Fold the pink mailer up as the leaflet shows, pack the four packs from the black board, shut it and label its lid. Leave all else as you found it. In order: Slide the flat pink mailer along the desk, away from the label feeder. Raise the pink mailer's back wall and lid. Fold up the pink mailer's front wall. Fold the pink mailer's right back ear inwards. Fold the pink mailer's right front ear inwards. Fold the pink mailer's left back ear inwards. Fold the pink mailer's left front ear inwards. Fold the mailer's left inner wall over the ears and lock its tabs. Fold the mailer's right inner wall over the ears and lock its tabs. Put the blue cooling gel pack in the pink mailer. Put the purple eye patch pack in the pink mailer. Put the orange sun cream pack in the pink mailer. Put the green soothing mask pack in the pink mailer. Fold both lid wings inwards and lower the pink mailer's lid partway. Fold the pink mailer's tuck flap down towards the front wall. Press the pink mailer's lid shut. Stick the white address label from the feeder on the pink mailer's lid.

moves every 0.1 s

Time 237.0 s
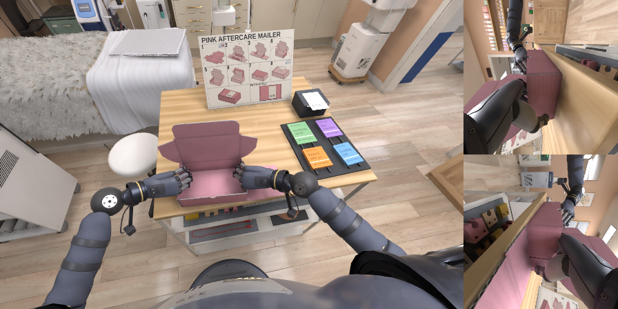C554 R510647334471560575405488473003t511535624i521552626m504556625r486555623l472550609e598623247 L457644327519562576402516511025t514473624i521434625m503432625r488432622l472430609e409628221 E492554

R500504500t501493500i500516501m500508501r501506498l500511500 Lt501501501
R500502499502500500500t503490500i500517499m500509500r501510499l501522500
R500501499t503494501i500510499r501507499l501517499 L500501500
R500500499501500500500i500504499m500504500r500507500l501508500 L500501500
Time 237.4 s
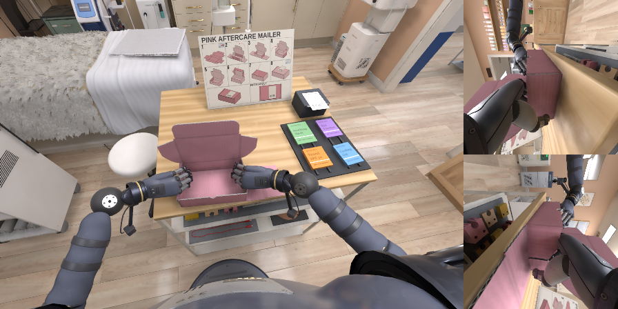C554 R510646333471560575405488473024t514527624i521567626m504565625r488564622l473570609e598623247 L457645327519562576402517512026t515474624i521434625m503432625r488432622l472430609e409628220 E492554

R500498499t501500500 L500501500
R500498500l500499500 L500501500i500499501
hold
hold
hold
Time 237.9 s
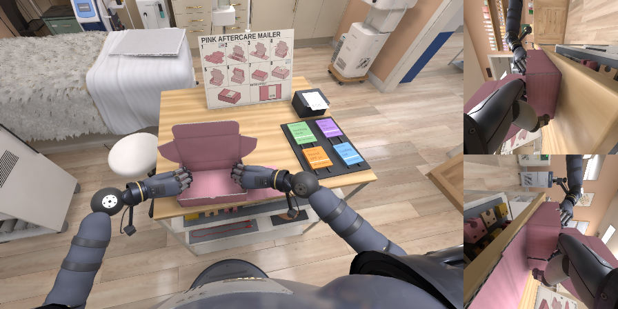C554 R510646333471560575405488473024t514527624i521567626m504566625r487567622l473569609e598623247 L457645327519562576402517512026t515474624i521432626m503432625r488432622l472430609e409628220 E492554

R500486501
R500471501
R503464502499500500500
R508467501496500500500e505496510
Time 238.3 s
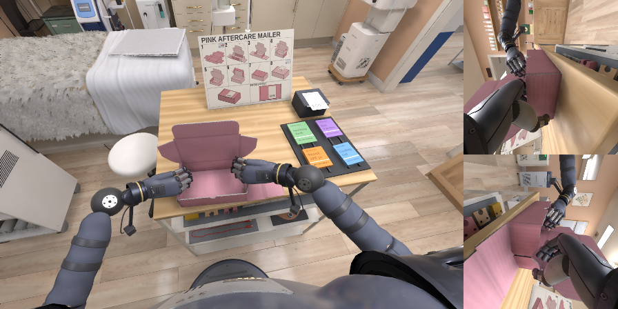C554 R510638334471560575405488473024t515527624i521567626m504566625r487567622l473569609e599622249 L457645327519562576402517512026t515474624i520433626m503432625r488432622l472430609e409628220 E492554

R524480499490501501500e516488505
R539495497484503502500e528479499
R547504496481503502500e532474495
R549508496480503501500e529473494
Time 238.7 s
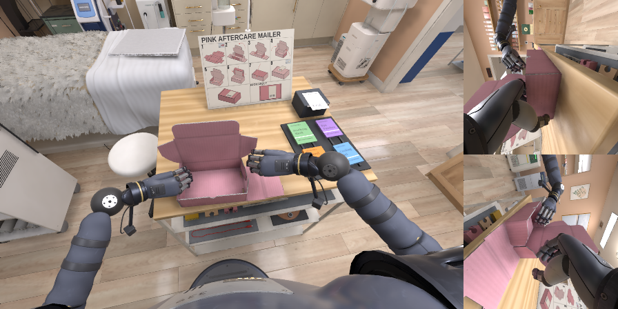C554 R525632332471573562404481479024t515527624i521567626m504566625r487567622l473569609e609614249 L457645327520562576402517512026t515474624i521433626m503432625r488432622l472430609e409628220 E492554

R549509496479503501500e525474494
R548509497479503501500
R548509497480503501500
R549509496480503501500
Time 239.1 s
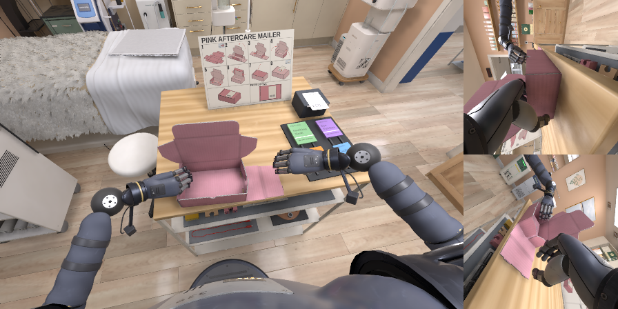C554 R543636329472587541404474489024t515527624i521567626m504566625r487567622l473569609e619604247 L457645327520562576402517512026t515474624i521433626m503432625r488432622l472430609e409628220 E492554

R549510496480504502500
R549510497480504501500
R548510497480503501500
R545509497481502501500i500499500
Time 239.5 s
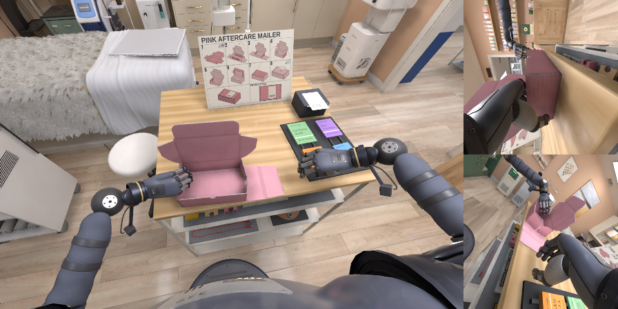C554 R567640326470594513405469504024t515527624i521567626m504566625r487567622l473569609e623597247 L457645327520562576402517512026t515474624i520433626m503432625r488432622l472430609e409628220 E492554

R528506498488502500500
R510503499
R501501499499500499500
hold
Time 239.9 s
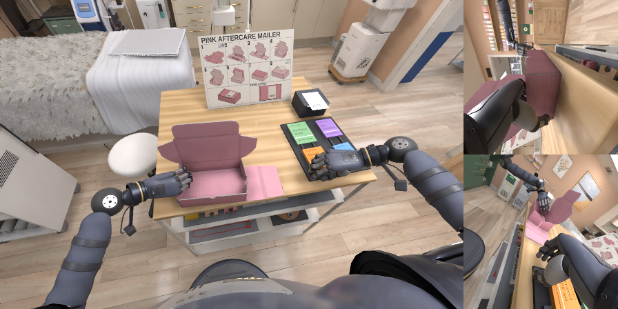C554 R574642325469595503405469509024t515527624i521566626m504566625r487567622l473569609e624596248 L457645327519562576402517512026t515474624i520433626m503432625r488432622l472430609e409628220 E492554

R499500500t509489501i500508500m500508501r500508500l500508500
Rt512473500i500512501m500510501r501512501l503505500
Rt511473501i499515501m501515503r501515502l502513499
Rt510474497i500515500m501515502r500515501l500513498
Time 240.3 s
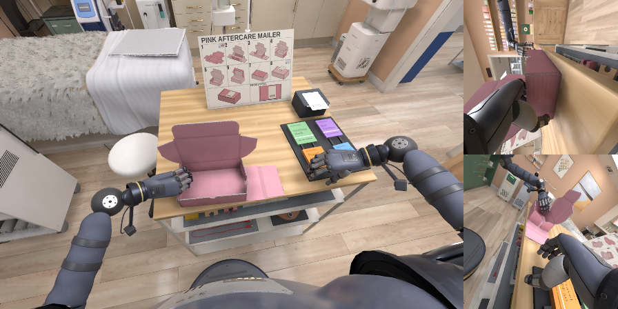C554 R574642325470595503405469509058t526504625i521578627m504577627r488579623l475577609e624596248 L457645327519562576402517512026t515474624i520433626m503432625r488432622l472430609e409628220 E492554

Rt511477494i501515499m501515501r499515500l497512498
Rt511478491i502515498m500515500r498515499l496512497
Rt509482491i502515497m500515499r498515498l496512497
Rt508485491i502515497m500515499r499515497l497512496
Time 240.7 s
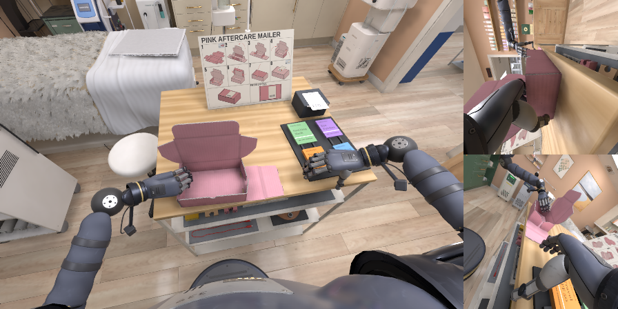C554 R574642325470595503405469508096t538480618i522595625m505595628r486597623l471592606e624596248 L457645327519562576402517512026t515474624i521433626m503432625r488432622l472430609e409628220 E492554

Rt508491493i502514496m500515497r499515496l497511495
Rt510495494i501514495m500515496r499514495l497511494
Rt512498495i501514494m500515496r499514494l497511493
Rt511500496i501514493m500515495r499514493l497510493
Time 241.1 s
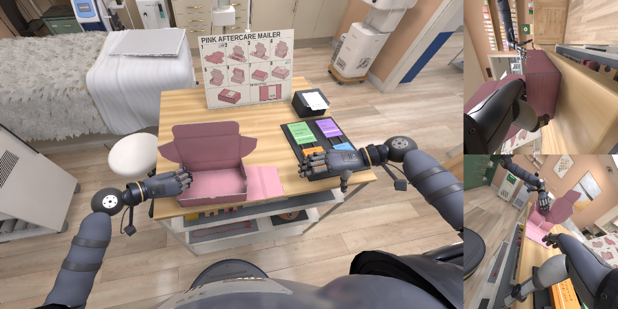C554 R574642325470595503405469508096t549468609i524614620m505615624r485616618l467608599e624596248 L457645327519562576402517512026t515474624i521433626m503432625r488432622l472430609e409628220 E492554

Rt512500494i501511493m500515493r499513492l497509493
Rt513499493i501509494m500514493r499513491l497507493 Lt500495500i501505500m501504500r500504500l500504500
Rt512500494i501508494m500514492r499512490 Li501506500m501505500r500505500l500505500
Rt509500494i501508493m500512491r499510492l499503496 L500501500t500495500i500506500m500505500r500505500l500505500
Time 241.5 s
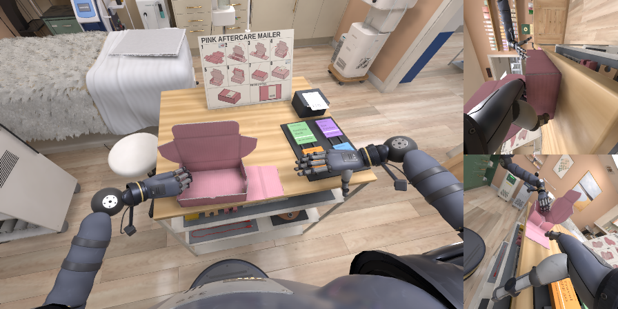C554 R574642325470595503405469508096t569474605i525630610m505637615r483636606l464618591e624596248 L457645327519562576402517512019t515470624i521436626m504436625r488435622l472434609e409628220 E492554

Rt511498490i501506494m500510492r499506495 L500501501t500495500i500506500m500505500r500505500l501506500
Rt511497490i501507493m500507495r499504497 L500501501t500496500i500502500m500505500r500505500l501506500
Rt508500494i501508491r500504496 Lt500495500m500505500r500505500l500506500
Rt508500493i501507493m500503498r500503497l499503496 L499501500t500495500m500505500r500505500l500505500
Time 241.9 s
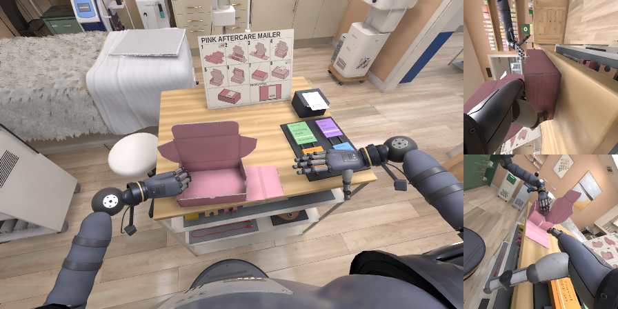C554 R574642325470595503405469509096t581476597i526638603m504647607r482643600l463619590e624596248 L457645328519562576402517511010t515466625i521441626m504441625r488441622l473440609e409628221 E492554

Rt510499488m500504497 Lt500500499m500505500r500505500l500505500
Rt511500488m500504497 L500502501t501492497i499506498m500502498r500502499
Rt509501490m500504497l499503496 L500502501t503478492i499512496m500505497r501504498
Rt507502492m500502498 Lt504467485i499517493m500507496r501505498
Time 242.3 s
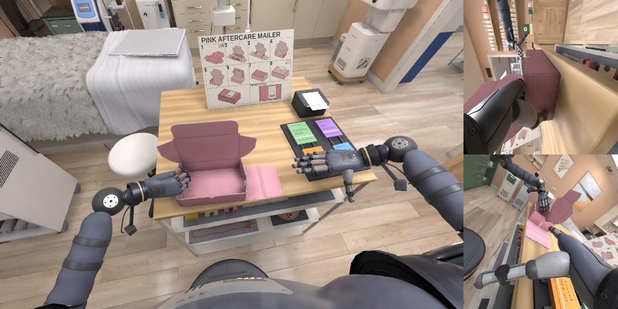C554 R574642325470595503405469508096t595478584i527644597m504653603r483645597l463620590e624596249 L456646328519562576402516512006t515465624i521444625m504444625r487443622l472445610e409628221 E492554

Rt509503489 Lt505466483m501508496l501502499
Rt509504489m500502497l498503496 Li499516494m501509496l501503499
Rt507504490m500505494 Lr500506498
Rt508504488m500505494l499503496 L501501498500496499500t504468484i499516493
